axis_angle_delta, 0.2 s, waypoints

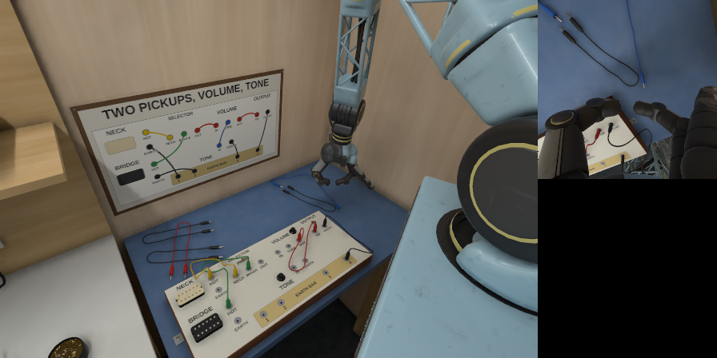R 426 -456 127, 3 -4 -100, -81 -59 0, 18, tips 0 -22 158, 30 119 162, 0 20 160, -30 125 157. Base. Camera 182 341 724, 44 -68 -59, -84 -55 2

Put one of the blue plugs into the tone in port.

position: -0.6 -1.9 -2.0; rotation: 0.06 0.02 1.00 9.9; gripper: 1.8; thumb: 0.0 0.0 0.0; index: 0.0 0.6 -0.6; middle: 0.0 0.0 0.0; ring: 0.0 -0.1 0.0
base: 0.0 0.0 0.0
